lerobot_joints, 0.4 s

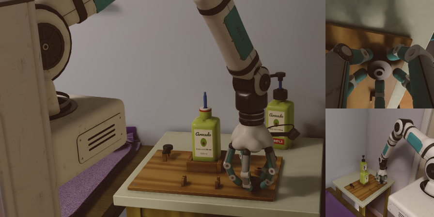R joints 17 61 86 0 33 -164, 616 -169 22, 0 0 -100, -84 55 0, 48, tips 0 -32 146, 30 -10 147, 19 26 147, -19 26 147, -30 -9 146. Torso joints 804. Base. Camera -548 -564 595, 84 46 -30, 46 -89 -6
{"j1.pos": 17.0, "j2.pos": 61.5, "j3.pos": 85.9, "j4.pos": 0.1, "j5.pos": 32.6, "j6.pos": -163.9, "grip.pos": 30, "thumb_x.pos": 0.0, "thumb_y.pos": -31.6, "thumb_z.pos": 146.5, "index_x.pos": 30.3, "index_y.pos": -9.7, "index_z.pos": 146.6, "middle_x.pos": 18.9, "middle_y.pos": 25.7, "middle_z.pos": 146.5, "ring_x.pos": -18.7, "ring_y.pos": 25.8, "ring_z.pos": 146.6, "little_x.pos": -29.7, "little_y.pos": -9.4, "little_z.pos": 146.2, "t1.pos": 803.7, "forward.pos": 0.0, "left.pos": 0.0, "turn_left.pos": 0.0}

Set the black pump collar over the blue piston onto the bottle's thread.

{"j1.pos": 17.0, "j2.pos": 61.7, "j3.pos": 85.8, "j4.pos": 0.1, "j5.pos": 32.3, "j6.pos": -163.9, "grip.pos": 24, "thumb_x.pos": 0.0, "thumb_y.pos": -26.6, "thumb_z.pos": 146.5, "index_x.pos": 25.3, "index_y.pos": -8.7, "index_z.pos": 146.6, "middle_x.pos": 15.9, "middle_y.pos": 21.7, "middle_z.pos": 146.5, "ring_x.pos": -15.7, "ring_y.pos": 21.8, "ring_z.pos": 146.6, "little_x.pos": -25.7, "little_y.pos": -8.4, "little_z.pos": 146.2, "t1.pos": 803.7, "forward.pos": -0.1, "left.pos": 0.2, "turn_left.pos": 0.0}
